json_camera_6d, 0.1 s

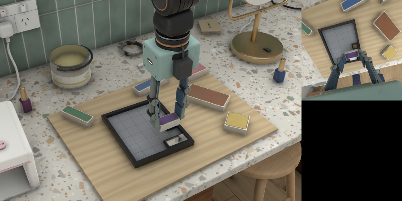R 36 28 910, -2 76 65, 86 -31 40, 50. Camera 682, 2 -77 -64
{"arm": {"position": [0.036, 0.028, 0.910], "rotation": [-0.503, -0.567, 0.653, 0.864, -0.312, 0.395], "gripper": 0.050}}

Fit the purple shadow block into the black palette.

{"arm": {"position": [0.042, 0.037, 0.914], "rotation": [-0.479, -0.569, 0.669, 0.878, -0.296, 0.376], "gripper": 0.044}}
